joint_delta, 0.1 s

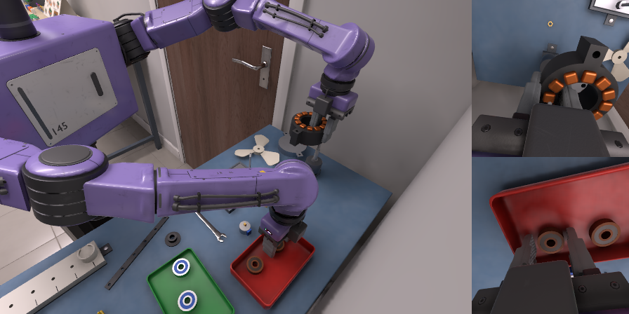R joints 87 -7 72 33 76 93 -147, 627 4 19, 0 0 -100, -38 -93 0, 46. L joints 114 26 54 56 -28 -100 -59, 645 253 172, -1 0 -100, -93 37 1, 28. Torso joints 719. Base. Camera 646 -289 544, -29 67 -68, 91 41 1

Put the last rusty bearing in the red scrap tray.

R523518503536501512510500 L505497499498510484508472 B500500500
